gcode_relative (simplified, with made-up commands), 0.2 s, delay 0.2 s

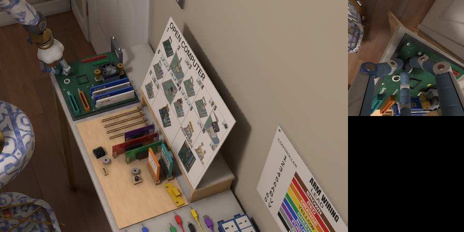R 390 276 33, 25 1 -97, 97 2 25, 17, tips 0 -15 144, 16 7 145, -16 7 145. Base. Camera 121 -1083 1516, 29 55 -78, 91 -40 6

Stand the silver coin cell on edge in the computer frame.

G91 G1 X0.0 Y0.0 Z0.0 A0.0 B0.0 C0.0 S23.4
M100 (thumb) 0.0 -1.1 0.6
M100 (index) 1.1 0.4 0.7
M100 (middle) -1.0 0.8 0.6
